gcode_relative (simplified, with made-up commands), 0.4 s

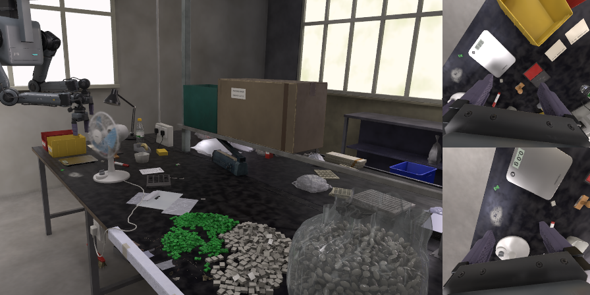R 387 68 244, 0 0 -100, 0 100 0, 94. L 235 315 313, 0 0 -100, 0 100 0, 94. Base. Camera 1862 -1681 697, -29 92 -24, 95 31 3

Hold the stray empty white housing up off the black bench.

M100 (base) 58.7 12.4 8.7
